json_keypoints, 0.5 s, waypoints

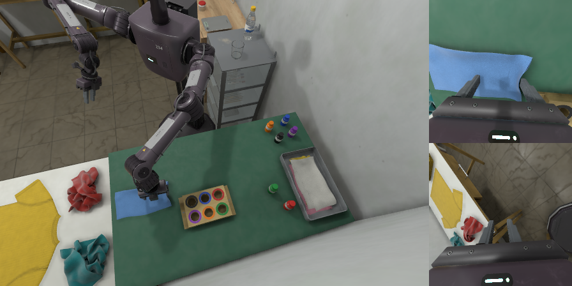R 433 -244 122, 49 -9 -87, -87 -11 -48, 28. L 659 309 32, 4 -4 -100, -67 74 -6, 90. Base. Camera 755 625 996, -42 -19 -89, -48 88 3
{"right": {"points": [373.7, -234.0, 226.2, 453.9, -241.8, 134.1, 411.9, -247.1, 110.7]}, "left": {"points": [654.4, 314.0, 152.2, 622.4, 349.5, 29.1, 696.6, 268.0, 35.8]}, "base": [0.0, 0.0, 0.000]}

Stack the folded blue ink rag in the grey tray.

{"right": {"points": [373.2, -232.9, 225.8, 454.0, -241.1, 134.2, 412.1, -246.0, 110.5]}, "left": {"points": [652.5, 317.6, 144.2, 620.6, 352.8, 21.0, 694.5, 271.7, 27.9]}, "base": [0.0, -0.1, 0.000]}
